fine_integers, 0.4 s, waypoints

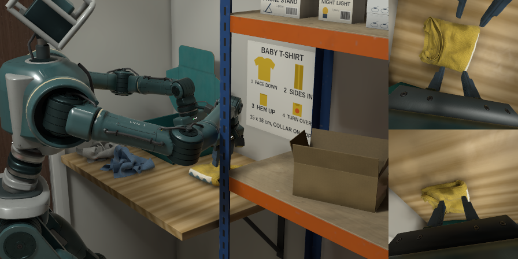R 539 -61 86, 1 33 -94, -94 -31 -12, 40. L 502 59 86, 18 -17 -97, -92 -38 -10, 40. Base. Camera -90 -1658 754, 30 90 -31, 95 -32 -1
53943,-6077,8593,-23178,16491,2673,3968,50154,5910,8561,25448,-17256,3779,4029,0,0,0

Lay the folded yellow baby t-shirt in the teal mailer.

51390,-6625,4259,-23418,16535,3175,3968,48021,4627,4363,25416,-17209,3533,4029,0,0,0
